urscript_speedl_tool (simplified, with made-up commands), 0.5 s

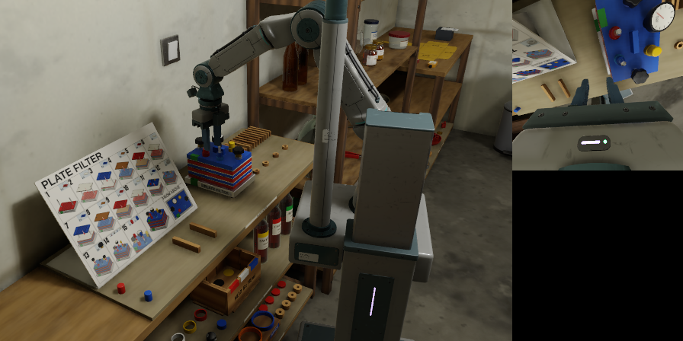R -135 623 1310, 0 100 1, 66 -1 75, 33. Base. Camera 833, 0 48 88, 100 0 0

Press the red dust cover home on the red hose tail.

speedl(in_tool([-0.031, -0.095, 0.004, 0.01, 0.00, -0.05]), a=5)
rq_move(179)
set_base([0.000, 0.000, 0.000])
